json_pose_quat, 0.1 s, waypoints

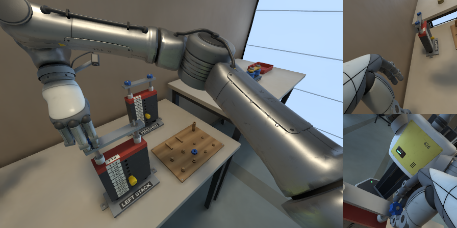R 430 134 304, -1 1 -100, -94 -33 0, 24, tips 15 26 134, 26 66 136, 7 65 136, -11 44 71. L 535 419 372, -1 0 -100, -91 42 0, 62, tips 12 -12 134, 26 -90 135, 7 -90 135, -11 -43 71. Base. Head -11 36. Camera 140 -13 572, 79 -16 -59, -19 -98 0
{"right": {"position": [0.430, 0.134, 0.304], "rotation": [0.001, -0.815, 0.579, 0.005], "gripper": 0.024, "thumb": [0.015, 0.026, 0.134], "index": [0.026, 0.066, 0.136], "middle": [0.007, 0.065, 0.136], "ring": [-0.011, 0.044, 0.071]}, "left": {"position": [0.535, 0.419, 0.372], "rotation": [0.004, 0.537, -0.844, 0.000], "gripper": 0.062, "thumb": [0.012, -0.012, 0.134], "index": [0.026, -0.090, 0.135], "middle": [0.007, -0.090, 0.135], "ring": [-0.011, -0.043, 0.071]}, "base": [0.000, 0.000, 0.000], "head": [-0.191, 0.625]}

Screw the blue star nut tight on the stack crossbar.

{"right": {"rotation": [0.003, -0.753, 0.658, 0.003], "gripper": 0.006, "thumb": [0.016, 0.039, 0.131], "index": [0.025, 0.059, 0.134], "middle": [0.007, 0.060, 0.133], "ring": [-0.011, 0.044, 0.069]}, "left": {"rotation": [0.002, 0.543, -0.840, 0.001], "gripper": 0.061, "middle": [0.006, -0.092, 0.135]}, "base": [0.001, 0.000, 0.000], "head": [-0.194, 0.624]}
